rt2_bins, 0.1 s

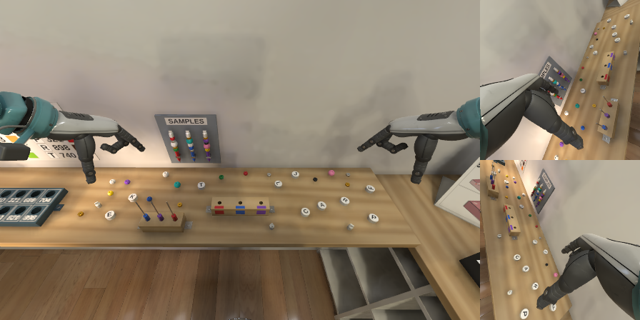R 427 -328 252, 0 0 -100, 82 57 0, 72, tips 15 -12 123, 15 106 124, 6 43 74. L 427 272 252, 0 0 -100, -82 58 0, 72, tips 15 12 123, 15 -105 124, 6 -44 78. Base. Head 0 45. Camera 135 0 548, 71 0 -71, 0 -100 0

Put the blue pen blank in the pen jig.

0 128 128 128 128 128 128 66 128 128 128 128 128 128 128 128 128 128 128 128 128 128 128 65 128 128 128 128 128 128 128 128 128 128 128 128 128 128
